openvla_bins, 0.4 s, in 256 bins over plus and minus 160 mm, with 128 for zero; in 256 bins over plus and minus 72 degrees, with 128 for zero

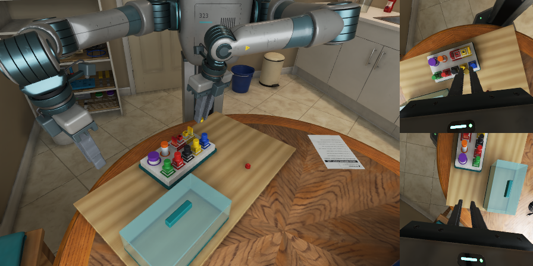R -247 62 562, 10 70 71, 77 40 -50, 25. L 4 -53 783, -18 66 73, 76 -38 53, 18. Camera 1382, 3 -79 -61

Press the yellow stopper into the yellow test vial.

120 132 123 123 123 129 49 107 135 158 117 171 157 0
